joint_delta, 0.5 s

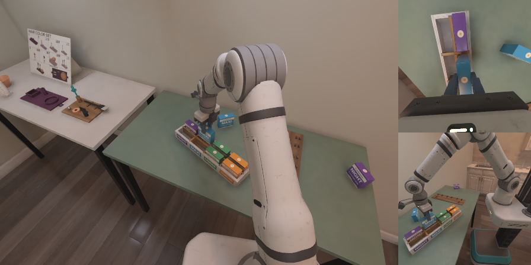R joints -22 43 91 0 46 -30, 610 218 945, 0 0 -100, 79 -61 0, 29. Torso joints 558. Base. Camera 2 162 1588, 67 10 -74, 15 -99 0

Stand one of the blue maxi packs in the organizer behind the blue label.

R501537510506448490497 B500500500
